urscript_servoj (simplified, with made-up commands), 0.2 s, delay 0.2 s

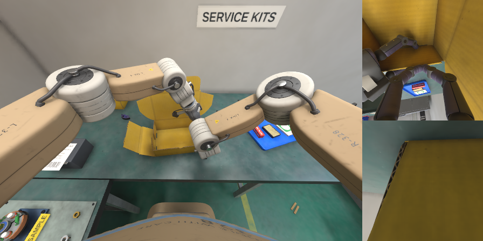R joints 92 -6 -125 97 -73 -47 109, 473 -101 816, 72 -7 -69, 1 100 -9, 5, tips 0 -12 146, 0 9 144. L joints 93 -11 -98 54 -57 6 -17, 483 -95 892, 18 -42 -89, 98 12 14, 0, tips 0 6 146, 0 -7 145. Torso joints 465. Base. Head 0 48. Camera 102 0 1332, 67 0 -75, 0 -100 0
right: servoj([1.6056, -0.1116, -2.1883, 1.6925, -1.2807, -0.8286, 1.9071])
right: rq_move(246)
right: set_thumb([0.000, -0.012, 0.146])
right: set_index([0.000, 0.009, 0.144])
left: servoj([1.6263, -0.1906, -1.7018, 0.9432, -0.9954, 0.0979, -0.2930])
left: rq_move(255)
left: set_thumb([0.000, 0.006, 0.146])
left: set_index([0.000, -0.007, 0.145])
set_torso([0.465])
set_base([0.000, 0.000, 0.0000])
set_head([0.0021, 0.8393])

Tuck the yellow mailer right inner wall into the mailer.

right: servoj([1.6063, -0.1114, -2.1876, 1.6910, -1.2798, -0.8257, 1.9059])
right: rq_move(254)
right: set_thumb([0.000, -0.005, 0.143])
right: set_index([0.000, -0.001, 0.140])
left: servoj([1.6040, -0.2025, -1.7198, 0.9163, -0.9790, 0.0972, -0.3072])
left: set_thumb([0.000, -0.019, 0.130])
left: set_index([0.000, 0.026, 0.124])
set_base([0.000, 0.000, -0.0001])
